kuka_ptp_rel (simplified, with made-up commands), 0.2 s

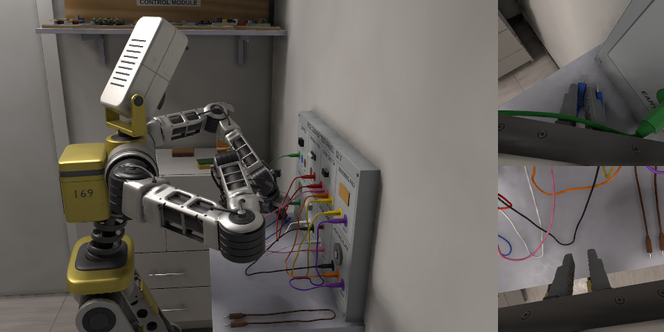R joints 83 50 -77 139 -99 99 -87, 324 -160 133, 21 -2 -98, -12 -99 0, 20. L joints 98 25 -126 95 59 -70 119, 539 192 16, 46 34 -82, 60 -80 0, 11. Torso joints 420. Base. Camera 90 -1164 685, 22 92 -32, 97 -23 1

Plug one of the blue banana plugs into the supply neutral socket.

L: GRIP(0.5)
